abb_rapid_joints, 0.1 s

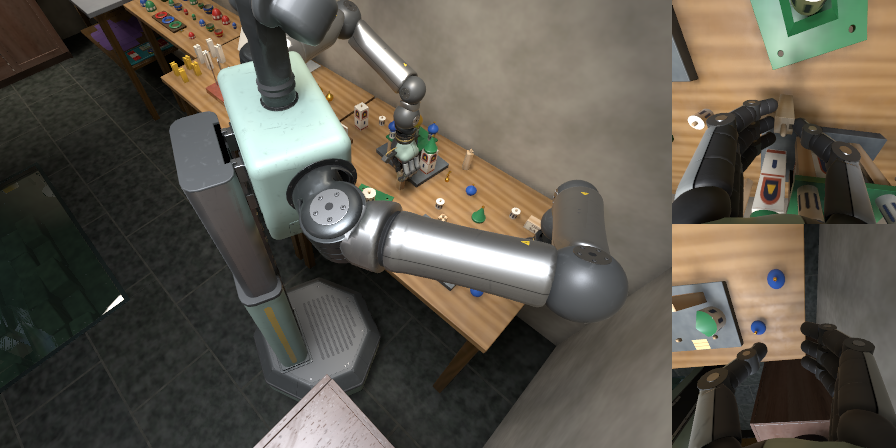R joints 106 49 -126 100 -64 6 -152, 524 -321 972, 0 0 -100, 36 -93 0, 39, tips 0 -29 145, 23 27 147, 0 28 147, -23 28 146. L joints 83 41 -111 109 -65 -13 82, 449 186 883, 1 -5 -100, -28 96 -5, 19, tips 0 19 145, 23 -16 146, 0 -18 147, -23 -16 146. Torso joints 835. Base. Camera -33 -574 1865, 16 54 -82, 93 -36 -5
T_ROB_R: MoveAbsJ [105.8,48.8,-125.9,100.1,-64.3,5.9,-151.9], vmax, fine, tool0;
T_ROB_R: g_MoveTo 38.9;
T_ROB_R: Set_thumb [0.0,-29.0,145.0];
T_ROB_R: Set_index [23.0,27.5,146.6];
T_ROB_R: Set_middle [0.0,27.6,146.6];
T_ROB_R: Set_ring [-23.0,27.5,146.4];
T_ROB_L: MoveAbsJ [82.8,41.4,-110.6,109.4,-64.5,-13.0,81.9], vmax, fine, tool0;
T_ROB_L: g_MoveTo 18.7;
T_ROB_L: Set_thumb [0.0,18.8,145.1];
T_ROB_L: Set_index [23.0,-16.1,146.5];
T_ROB_L: Set_middle [0.0,-17.6,147.3];
T_ROB_L: Set_ring [-23.0,-16.1,146.5];
Set_torso [835.3];
Set_base [0.0,0.0,0.0];

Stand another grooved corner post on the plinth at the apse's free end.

T_ROB_R: g_MoveTo 39.4;
T_ROB_R: Set_thumb [0.0,-29.5,144.9];
T_ROB_R: Set_index [23.0,27.2,146.5];
T_ROB_R: Set_middle [0.0,27.7,146.6];
T_ROB_R: Set_ring [-23.0,27.7,146.4];
T_ROB_L: MoveAbsJ [82.3,41.2,-110.8,108.8,-64.0,-13.4,81.5], vmax, fine, tool0;
T_ROB_L: g_MoveTo 3.0;
T_ROB_L: Set_thumb [0.0,11.8,142.1];
T_ROB_L: Set_index [23.0,-14.1,145.5];
T_ROB_L: Set_middle [0.0,-12.6,145.3];
T_ROB_L: Set_ring [-23.0,-14.1,145.5];
Set_base [-0.1,0.2,0.0];
